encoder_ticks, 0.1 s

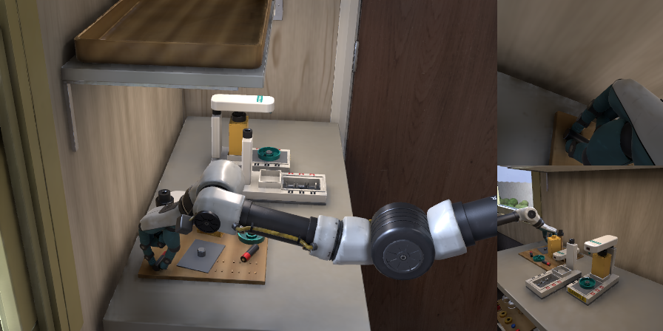R joints 62 -5 42 -11 -58 13, 758 -199 27, 10 -1 -99, 99 -13 10, 1, tips 15 35 124, 16 58 126, 6 44 65, -10 41 57, -22 41 52. Torso joints 293. Base. Camera 392 652 715, 20 -86 -47, -97 -23 2
2754,1997,2527,1923,1393,2192,1,15,35,124,16,58,126,6,44,65,-10,41,57,-22,41,52,293,0,0,2048

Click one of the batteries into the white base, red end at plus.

2754,1997,2526,1923,1394,2192,0,16,50,119,19,42,120,6,45,63,-10,41,57,-21,41,52,293,0,0,2048
